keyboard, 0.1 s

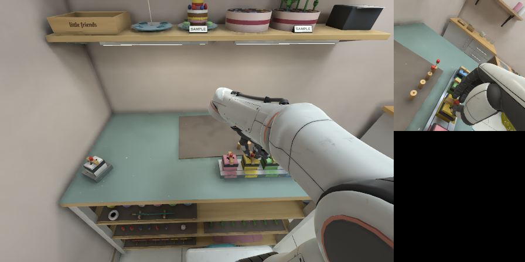R 227 510 447, 5 100 3, 100 -5 3, 13, tips 21 49 176, 34 83 178, 9 84 178, -14 59 84, -31 57 76. Base. Camera 621, 0 66 75, 100 0 0

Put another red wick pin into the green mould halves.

> r4 z5 thumb 0 -1 0 middle 0 1 0 ring 0 1 2
